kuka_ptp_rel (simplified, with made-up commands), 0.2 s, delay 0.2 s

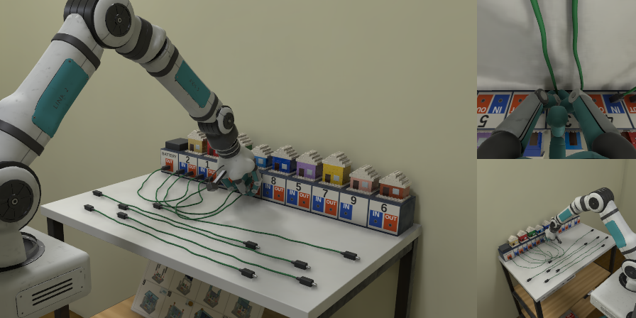R joints -2 35 96 -3 18 -32, 760 19 27, 52 0 -85, 69 59 43, 14, tips 0 14 126, -14 9 108, 6 4 145, 15 -19 82, -7 -3 145. Torso joints 541. Base. Camera -357 -831 504, 76 60 -27, 62 -78 2

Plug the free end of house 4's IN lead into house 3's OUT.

GRIP(29.5)
SET_thumb({thumb_x 0.0, thumb_y 0.0, thumb_z 1.2})
SET_middle({middle_x 1.8, middle_y 2.8, middle_z -0.5})
SET_little({little_x -2.9, little_y -1.2, little_z -1.3})
